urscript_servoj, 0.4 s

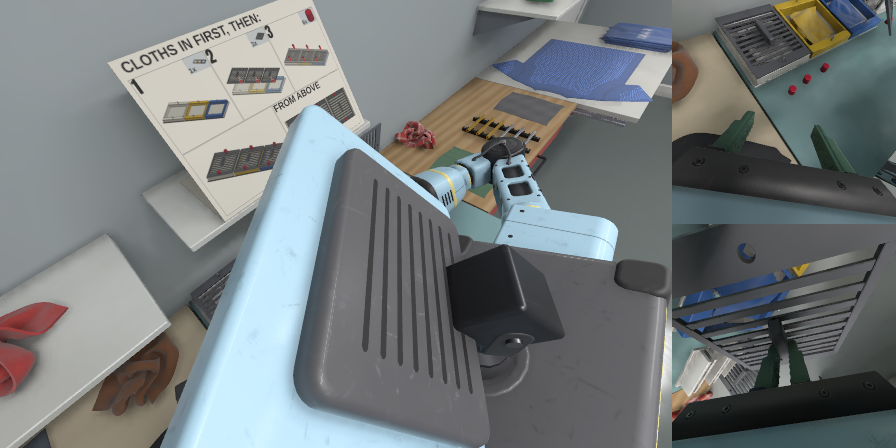R joints 97 70 -91 134 10 -73 -52, 529 -329 168, 88 -17 -44, 41 73 54, 13. L joints 93 77 -76 136 77 -48 9, 425 213 154, 40 -52 -75, -79 -61 1, 79. Torso joints 434. Base. Camera 130 160 821, 44 -48 -76, -80 -59 -9
servoj([1.7002, 1.2301, -1.5885, 2.3390, 0.1705, -1.2811, -0.9077]) # right
rq_move(224) # right
servoj([1.6264, 1.3378, -1.3264, 2.3695, 1.3497, -0.8411, 0.1500]) # left
rq_move(71) # left
set_torso([0.434])
set_base([0.000, 0.000, 0.0000])

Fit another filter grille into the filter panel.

servoj([1.8040, 1.1393, -1.6323, 2.2956, 0.3917, -1.2798, -1.1496]) # right
rq_move(239) # right
servoj([1.6224, 1.3370, -1.3295, 2.3674, 1.3471, -0.8377, 0.1489]) # left
set_torso([0.435])
